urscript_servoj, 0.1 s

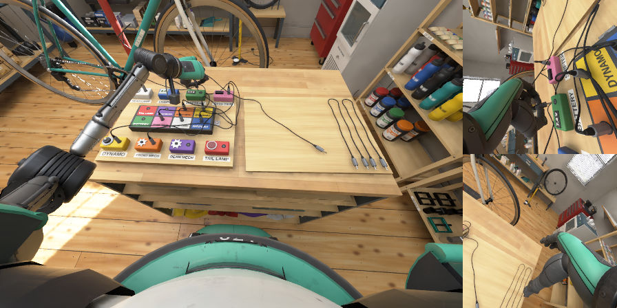R joints 108 50 -59 80 -108 98 -155, 572 -301 426, 0 0 -100, 100 0 0, 96, tips 15 -12 123, 21 106 124, 4 106 125, -13 107 122, -28 104 102. L joints 48 33 -35 87 50 -53 -49, 663 171 86, 55 18 -82, -42 91 -8, 1, tips 18 -35 106, 19 -56 108, 7 -45 63, -10 -43 55, -22 -42 51. Torso joints 251. Base. Head 3 53. Camera 123 4 467, 51 3 -86, 5 -100 -1
servoj([1.8899, 0.8671, -1.0236, 1.4036, -1.8855, 1.7129, -2.7080]) # right
rq_move(0) # right
set_thumb([0.015, -0.012, 0.123]) # right
set_index([0.021, 0.106, 0.124]) # right
set_middle([0.004, 0.106, 0.125]) # right
set_ring([-0.013, 0.107, 0.122]) # right
set_little([-0.028, 0.104, 0.102]) # right
servoj([0.8379, 0.5787, -0.6085, 1.5210, 0.8734, -0.9302, -0.8478]) # left
rq_move(253) # left
set_thumb([0.018, -0.035, 0.106]) # left
set_index([0.019, -0.056, 0.108]) # left
set_middle([0.007, -0.045, 0.063]) # left
set_ring([-0.010, -0.043, 0.055]) # left
set_little([-0.022, -0.042, 0.051]) # left
set_torso([0.251])
set_base([0.000, 0.000, 0.0000])
set_head([0.0507, 0.9198])

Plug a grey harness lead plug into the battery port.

servoj([0.8405, 0.5705, -0.6123, 1.5048, 0.8727, -0.9223, -0.8547]) # left
rq_move(254) # left
set_thumb([0.019, -0.041, 0.103]) # left
set_index([0.020, -0.050, 0.105]) # left
set_middle([0.007, -0.044, 0.063]) # left
set_ring([-0.011, -0.043, 0.055]) # left
set_base([0.000, 0.000, 0.0002])
